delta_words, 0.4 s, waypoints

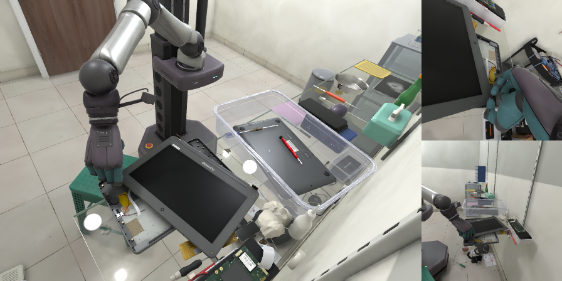R -171 485 345, 0 100 0, 22 0 -97, 2, tips 18 35 107, 19 60 108, 7 44 74, -10 40 66, -22 39 59. Camera 503, 8 70 71, 99 -12 0

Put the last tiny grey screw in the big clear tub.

R down 4 tipaway 0 open 1t500499500i500499501m500500500r500500500l501500500
